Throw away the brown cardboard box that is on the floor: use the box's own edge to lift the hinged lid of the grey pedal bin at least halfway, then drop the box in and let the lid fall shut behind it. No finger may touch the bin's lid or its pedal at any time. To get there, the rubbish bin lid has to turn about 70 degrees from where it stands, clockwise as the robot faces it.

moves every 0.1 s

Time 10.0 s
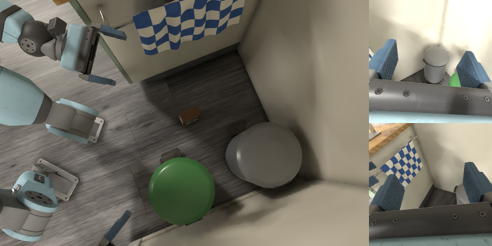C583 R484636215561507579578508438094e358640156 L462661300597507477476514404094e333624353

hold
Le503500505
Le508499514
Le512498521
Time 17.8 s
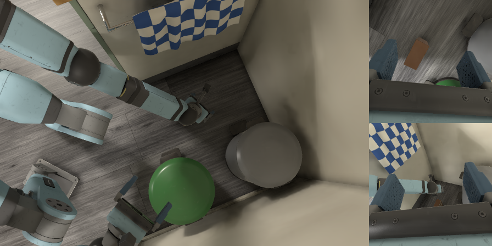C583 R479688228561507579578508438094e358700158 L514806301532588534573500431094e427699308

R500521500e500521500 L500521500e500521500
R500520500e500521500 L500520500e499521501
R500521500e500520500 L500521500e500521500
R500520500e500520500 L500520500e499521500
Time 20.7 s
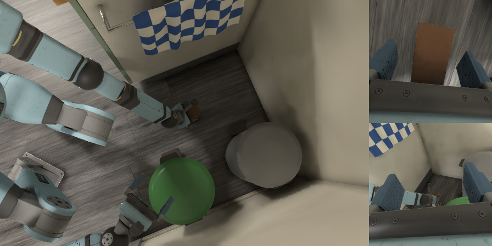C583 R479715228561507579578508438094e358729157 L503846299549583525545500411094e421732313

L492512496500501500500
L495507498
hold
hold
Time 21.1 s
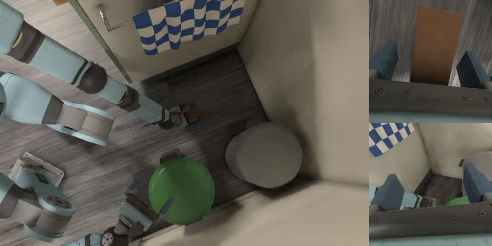C583 R479715228561507579578508438094e358729157 L501850298550583524544500410094e424730310

L500500500500500500460
L500500500500500500460
L500500500500500500460
L500500500500500500460
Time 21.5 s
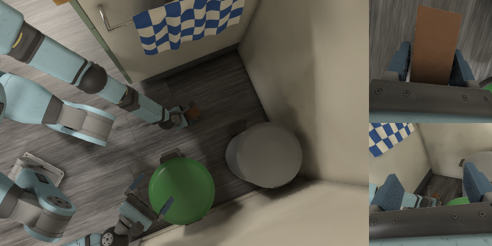C583 R479715228561507579578508438094e358729157 L501850298550583524544500410054e424730310

L500501500500500500460
L500501500500500500460
L500500499500500500490
L500500499500500500490
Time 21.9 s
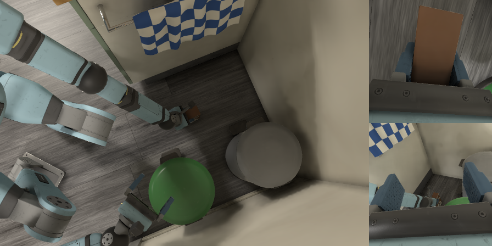C583 R479716228561507579578508438094e358729157 L501850298550583525544500410045e424730310

L500500499500500500490
hold
hold
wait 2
L509494503
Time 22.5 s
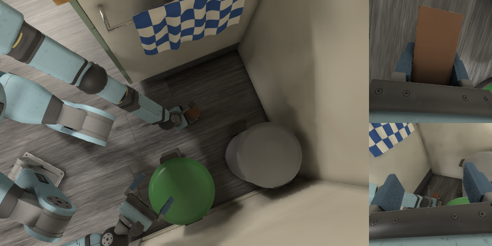C583 R479716228561507579578508438094e358729157 L501849297549583525544500410045e424730309

L520485505499499499500e500501512
L529473505497497497500e495503518
L531464502494495495500e489504519
L530459499491493492500e485505518
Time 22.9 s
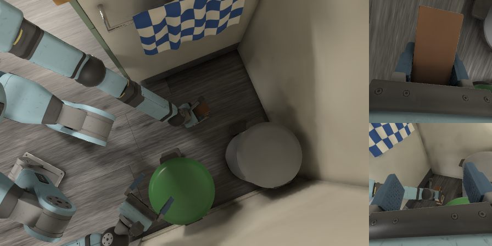C583 R479715228561507579578508438094e358729157 L514837299552582522549492413045e422731316

L528457496490492490500e485505515
R500500500 L524456495489491489500e483506511
L522454494488490489500e485505508
L519452495488490490500
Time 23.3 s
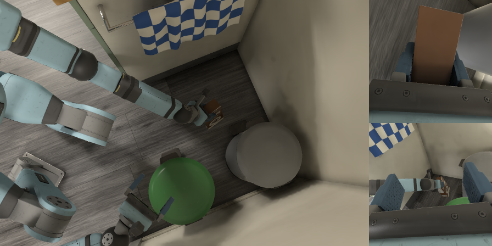C583 R479715228561507579578508438094e358729157 L524817297562577516558469425045e415733321

L518452496488491490500
L515452499488491490500
L514451501489490489500e487503503
L512452504489490490500
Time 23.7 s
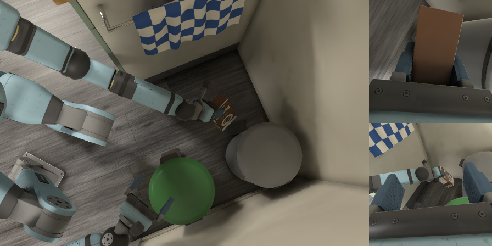C583 R479716228561507579578508438094e358729157 L531796296571570512562448441045e408735323

L510455506489492491500
L506464506492493492500
L504474505494495494500
L502487503497497496500
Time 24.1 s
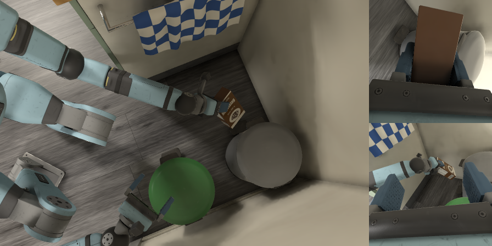C583 R479716228561507579578508438094e358729157 L533782299576564511561436454045e404735323

L501495501499499498500
hold
hold
L505499497
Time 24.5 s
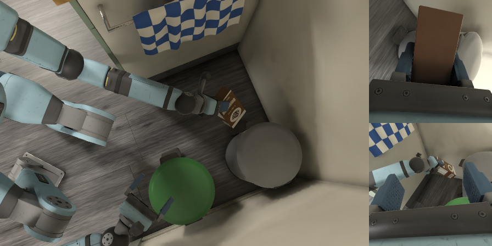C583 R479715228561507579578508438094e358729157 L533782299576564512561436454045e404735322

L510498493
L511495491
L510493492e511498498
L508491494e510498500
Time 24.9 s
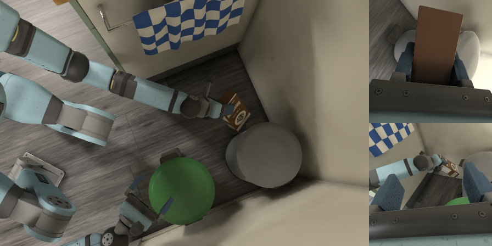C583 R479715228561507579578508438094e358729157 L538781296576564512561436454045e408735320

L507488495e507499499
L505486495e504500499
L503485498e502500500
L502485499
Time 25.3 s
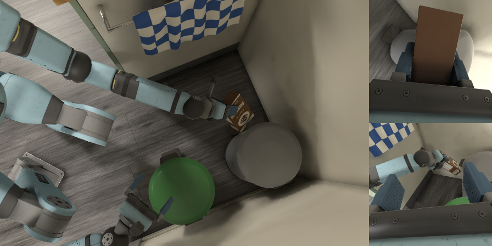C583 R479715228561507579578508438094e358729157 L540775294576564512561436454045e410734320

L503484499501500500500
L504483498501499500500
L505481496500498499500
L505479494500498499500
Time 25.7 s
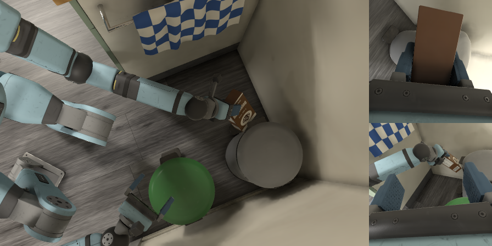C583 R479716228561507579578508438094e358729157 L541768293574566514564438454045e412734319

L506477493500497499500
L508475491500497500500
L509472489500496500500e513496489
L511468487501496500500
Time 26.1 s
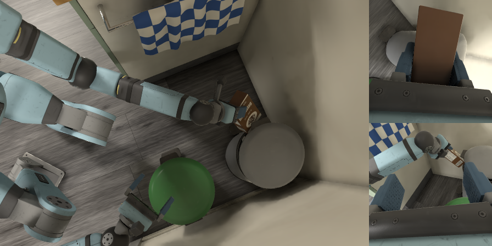C583 R479716228561507579578508438094e358729157 L544758289572567519568441456045e416733314

L513466485501497500500
L516464482501498500500
L517465481501498501500e525490482
L518466478501498501500e527488481
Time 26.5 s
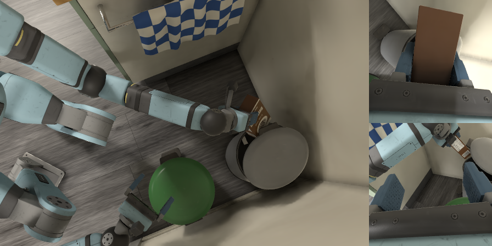C583 R479716228561507579578508438094e358729157 L551744282568569523571444457045e425729306

L518467476501498501500e528486481
L519469475501499501500e531484485
L521471474501499502500e532481485
L522474473501499502500e533479484
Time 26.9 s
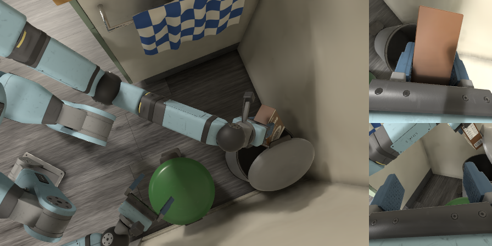C583 R479716228561507579578508438094e358729157 L560731271565571527574448457045e439722299

L521475472501500502500e530477483
L520479473501500502500e523477472
L520482474501500501500e516476462
L516487477501500501500e511478465
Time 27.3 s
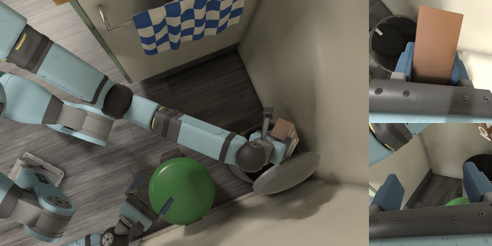C583 R479716228561507579578508438094e358729157 L569723259562573528576452457045e449712287

L511491482e510483478
L506495490500501500500e507492491
hold
hold
hold
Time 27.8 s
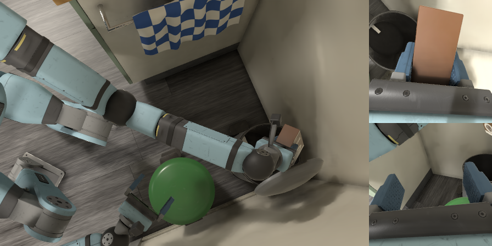C583 R479716228561507579578508438094e358729157 L571722256562573528576453456045e452707281

L500499500500500500540
L500499500500500500540
L499499500500500500540
L499500500500500500539
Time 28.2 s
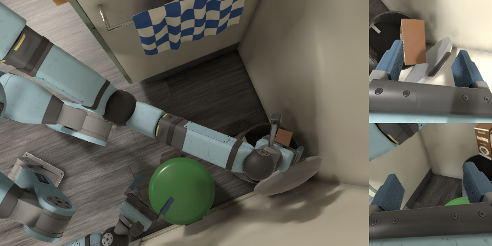C583 R479715228561507579578508438094e358729157 L571722256561574528577453456085e452707281

hold
hold
L499498499
L495490497
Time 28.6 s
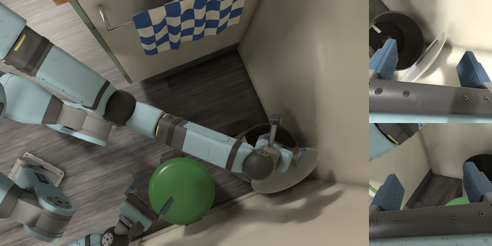C583 R479716228561507579578508438094e358729157 L571721256561574528577453456094e452707281

L490480495
L484469493
L481461491e494501492
L480459491e496499491
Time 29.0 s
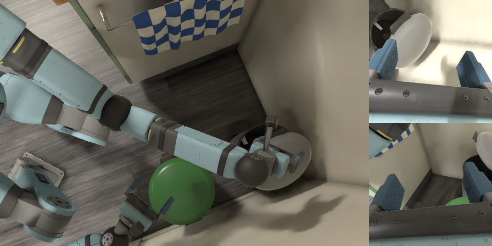C583 R479716228561507579578508438094e358729157 L564707252562574528576453456094e450708278

L481461491e496497490
L484468492e498496491
L489477495e499497494
L495489497
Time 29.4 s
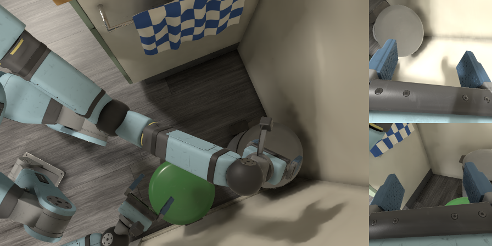C583 R479715228561507579578508438094e358729157 L557694249561574528577453456094e448706274

hold
L500500500
hold
hold
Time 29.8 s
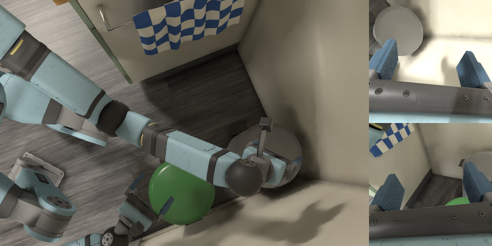C583 R479715228561507579578508438094e358729157 L557694249561574528577453456094e448706274

hold
hold
hold
hold
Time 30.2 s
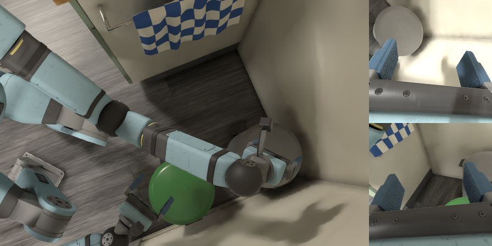C583 R479715228561507579578508438094e358729157 L557694249561574528577453456094e448706274

done
